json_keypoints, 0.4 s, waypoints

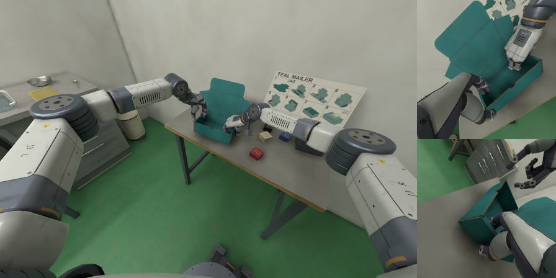R 722 -59 832, 28 -9 -96, 27 96 -1, 25, tips 16 26 124, 23 67 125, 6 65 124, -11 43 62, -21 40 54. L 711 122 932, -1 0 -100, -86 51 1, 44, tips 14 -17 125, 24 -76 125, 6 -77 125, -10 -40 67, -22 -39 59. Base. Head 6 44. Camera 132 9 1341, 72 8 -69, 11 -99 0
{"right": {"points": [688.4, -47.7, 947.0, 715.3, -80.4, 832.5, 727.8, -36.8, 831.9], "thumb": [16.1, 25.6, 124.4], "index": [22.8, 67.0, 125.2], "middle": [6.3, 65.0, 124.1], "ring": [-10.7, 43.0, 62.5], "little": [-21.3, 40.0, 54.1]}, "left": {"points": [711.5, 121.5, 1051.7, 683.2, 138.5, 932.0, 738.1, 105.5, 931.4], "thumb": [14.5, -17.2, 124.8], "index": [23.7, -75.9, 125.1], "middle": [6.0, -76.7, 125.0], "ring": [-10.1, -40.5, 66.6], "little": [-21.5, -38.7, 59.3]}, "base": [0.0, 0.0, 0.000], "head": [0.111, 0.761]}

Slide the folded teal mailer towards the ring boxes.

{"right": {"points": [696.3, -28.4, 954.5, 709.8, -79.3, 844.6, 721.3, -39.2, 835.8], "thumb": [15.2, 29.3, 123.5], "index": [23.8, 68.8, 125.1], "middle": [6.3, 65.7, 125.3], "ring": [-9.7, 41.0, 62.4], "little": [-21.4, 40.2, 55.7]}, "left": {"points": [711.6, 122.1, 1050.8, 683.3, 139.0, 931.1, 738.0, 106.1, 930.5], "thumb": [14.7, -18.1, 123.8], "index": [23.7, -76.0, 125.1], "middle": [6.4, -77.1, 125.2], "ring": [-10.2, -39.7, 66.9], "little": [-21.3, -38.6, 59.3]}, "base": [0.3, -0.2, 0.000], "head": [0.112, 0.760]}
